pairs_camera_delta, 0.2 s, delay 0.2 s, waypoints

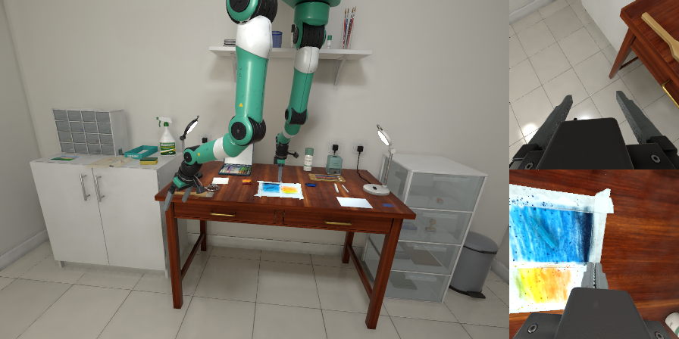R 145 53 1417, -2 88 47, 9 -47 88, 2. L -308 131 957, -44 74 51, 53 -25 81, 80. Base. Camera 517, 4 -95 -31

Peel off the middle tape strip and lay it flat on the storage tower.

R: position x=+5 y=+3 z=+1 rotation rx=-1.8 ry=+0.0 rz=+0.1 grip=+16 | L: position x=+0 y=+0 z=+0 | base forward=+0 left=+0 turn_left=+0.0
